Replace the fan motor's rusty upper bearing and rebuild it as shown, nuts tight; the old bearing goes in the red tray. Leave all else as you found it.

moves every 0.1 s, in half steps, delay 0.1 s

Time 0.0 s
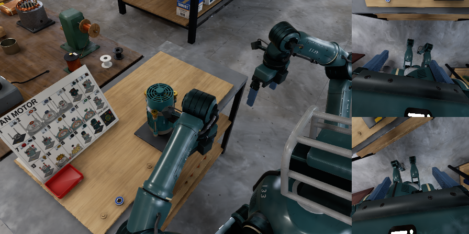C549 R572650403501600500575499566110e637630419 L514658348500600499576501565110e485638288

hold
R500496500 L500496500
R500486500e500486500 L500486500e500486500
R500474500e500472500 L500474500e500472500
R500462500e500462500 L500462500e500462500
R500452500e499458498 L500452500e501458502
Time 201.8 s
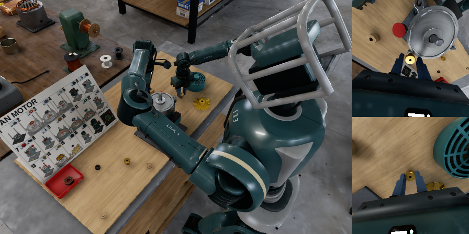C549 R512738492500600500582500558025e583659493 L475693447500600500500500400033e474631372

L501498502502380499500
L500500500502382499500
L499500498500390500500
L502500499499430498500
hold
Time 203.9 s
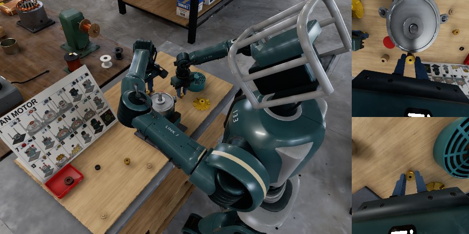C549 R512738492500600500582500558025e583659493 L475693447500600500422500437024e474633372

L500498500498618501500
L500498500500618503500
L500498500500620503500e500500500
L500498500500620503500
L500498500498618501500
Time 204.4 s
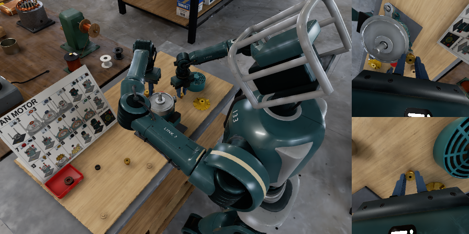C549 R512738492500600500582500558025e583659493 L475693447500600500414500551024e473635372

L500498500498618501500
L500498500500620500500
L500498500500620500500
L500498500500618500500
L500498500498618501500
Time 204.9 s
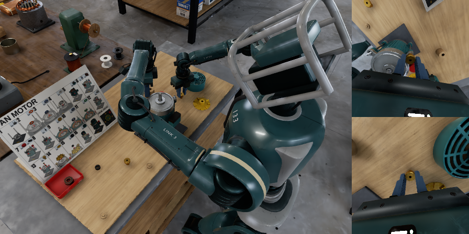C549 R512738492500600500582500558025e583659493 L474693447500600500507500600024e473638372

L500498500498618501500
L500498500498620501500
L499498498498610501500
L499498498498570501500
hold
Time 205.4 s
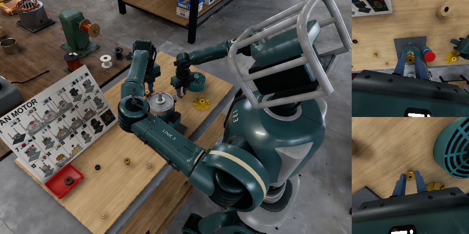C549 R512738492500600500582500558025e583659493 L474693447501600500586499551024e473639372

L499498498500504500500
hold
hold
L499498498500490500514
L499498498500474500509
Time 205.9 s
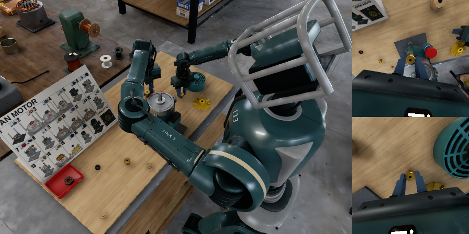C549 R512738492500600500582500558025e583659493 L474693447501600500591499541024e473639372

L499498498500438500500
L503500500500402500500
L503500500500384500500e503488500
L503500500500382500500
L500500500502382499500
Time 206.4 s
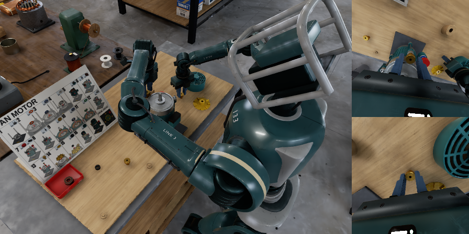C549 R512738492500600500582500558025e583660493 L475692447500600500527500596033e473637372

L500500500502382499500
L497500500500380500500
L500500500500380500500
L501500502502382499500
L500500500502382499500
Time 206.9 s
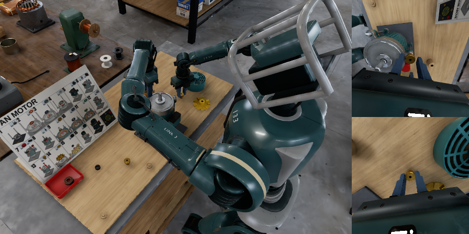C549 R512738492500600500582500558025e583660493 L475692447500600500434500575033e473636372

L500500500502380499500
L500500500500382500500
L500498500500382500500
L500498500502380499500e503484500
L500500500502380499500
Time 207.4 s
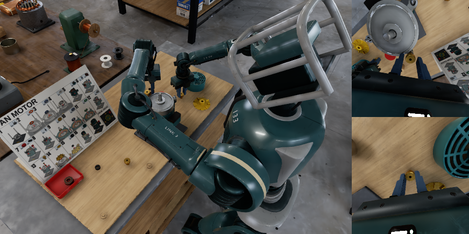C549 R512738492500600500582500558025e583660493 L475692447500600500403500476033e474634372

L500500500500382500500
L500500500500382500500
L500500500502380499500
L500500500502382499500
L500500500500382500500
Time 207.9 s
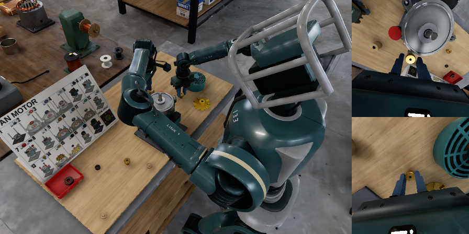C549 R512738492500600500582500558025e583659493 L475692447500600500489500401033e475631372

L500500500500382500500
L500500500502382499500
L500500500502382499500
L500498500502390499500
L501498502500430500500
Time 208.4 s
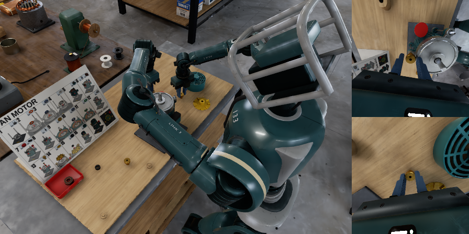C549 R512738492500600500582500558025e583659493 L474692447500600500582500443033e476628372

L501500502499474498500
hold
L499500498500500500500
hold
L500500500
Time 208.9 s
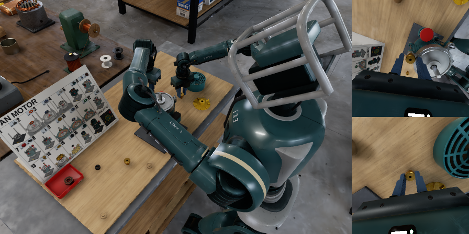C549 R512738492500600500582500558025e583659493 L475692447500600500588500453033e476628373

hold
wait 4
L501502502500510500467
L501500502500526500500
L500500500500558500500
L499500498500590500500
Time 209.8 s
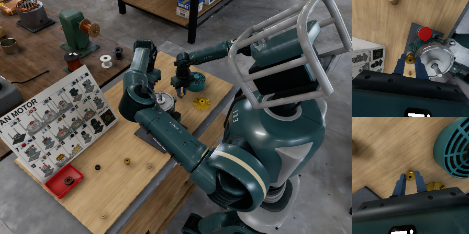C549 R512738492500600500582500558025e583659493 L475692448500600500576500435025e476628373

L499500498498606501500
L497500500498610501500
L497500500500610500500e497504500
L498498501500610500500
L497498502500610503500
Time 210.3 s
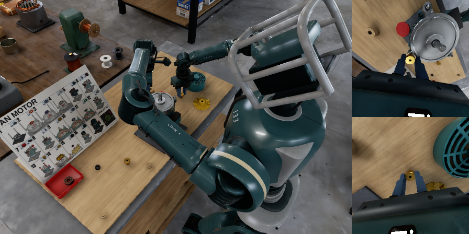C549 R512738492500600500582500558025e583659493 L475692447501600500486500401024e475631372

L497498502500610503500
L497498502501610502500
L498498504500610500500
L498498504500610500500
L498498504501610502500
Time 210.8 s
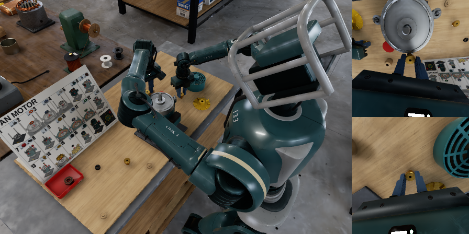C549 R512738492500600500582500558025e583659493 L475692447501600499408500460024e474633372

L499498506501610502500
L499498506501610502500
L501498504501612502500
L501498504501612502500
L502498506501610502500
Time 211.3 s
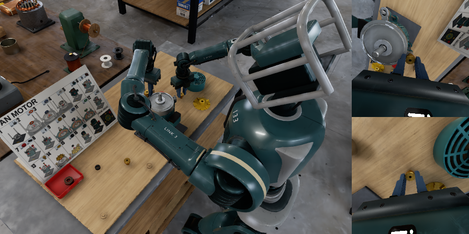C549 R512738492500600500582500558025e583659493 L474692447500600499413501549024e473635372

L503498505501610502500
L503498505500610500500
L502498503500608500500
L504498502500596500500
L504498502500580500500
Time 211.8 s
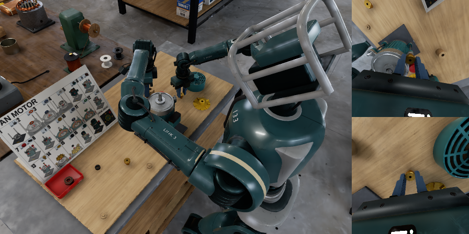C549 R512738492500600500582500558025e583659493 L474692447500600500494500600024e473637372

L504498502500564500500
L504498502500550500500
L503498500500534500500
L503498500500522500500
hold
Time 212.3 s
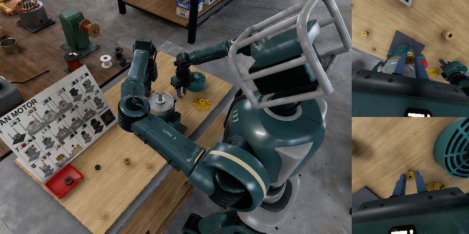C549 R512738492500600500582500558025e583659493 L474692448500600500539500592024e473638372

hold
L503498500500502500514
L503498500500502500511
hold
hold
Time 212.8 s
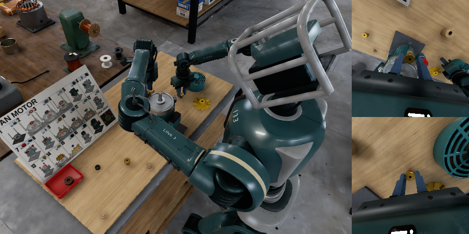C549 R512738492500600500582500558025e583659493 L475692448500600500542500591035e473638372

R500494500
R500468500500496500500
R499436498500490500500
R497412492500478500500e512456506
R496402483500468500500 L500496500
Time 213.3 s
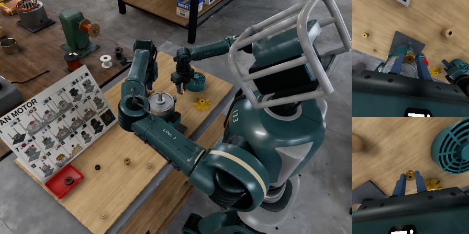C549 R512727491500600500576500564025e585654494 L475692448500600500542500591035e473638372

R492404469500464500500 L500478500
R490408455499464498500 L499458496500494500500
R490410448499462498500 L490450473500472500500
R488412445500462500500 L480456445502450499500e470466448
R487414440500462500500 L472476419500434497500
